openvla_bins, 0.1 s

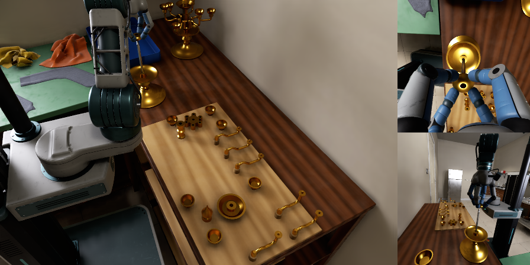R -229 -363 1125, 1 69 72, 96 20 -20, 32, tips 0 -25 156, 25 0 157, 0 25 156, -26 0 156. Base. Camera 853, -1 -69 -72

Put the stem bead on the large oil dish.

128 128 129 128 128 128 27 128 128 128 128 128 128 128 128 128 128 128 128 128 128 128
